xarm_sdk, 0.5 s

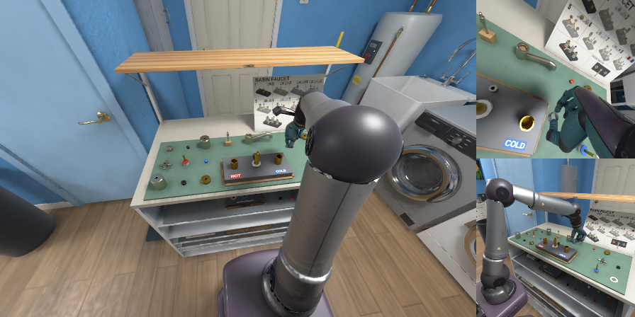R 517 -147 113, -29 6 -96, 94 -20 -29, 8, tips 18 30 107, 18 61 109, 6 45 65, -10 42 58, -22 41 52. Base. Head -7 46. Camera 22 143 580, 69 -9 -72, -13 -99 0
arm.set_servo_cartesian([516.8, -146.5, 112.9, -162.9, -0.1, 78.0])
arm.set_gripper_position(68)
arm.move_thumb(18.2, 30.4, 106.9)
arm.move_index(18.4, 61.3, 108.7)
arm.move_middle(6.5, 44.8, 64.7)
arm.move_ring(-10.3, 41.7, 57.5)
arm.move_little(-21.8, 41.5, 52.0)
base.move(0.0, 0.0, 0.0)
head.move(-7.5, 45.8)

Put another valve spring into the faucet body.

arm.set_servo_cartesian([488.8, -102.4, 97.8, -160.0, 0.1, 78.5])
arm.set_gripper_position(0)
arm.move_thumb(17.9, 33.8, 104.6)
arm.move_index(19.3, 55.1, 105.9)
arm.move_middle(6.5, 44.9, 64.7)
arm.move_ring(-10.5, 41.9, 57.4)
arm.move_little(-21.2, 40.6, 52.5)
base.move(0.1, -0.1, 0.0)
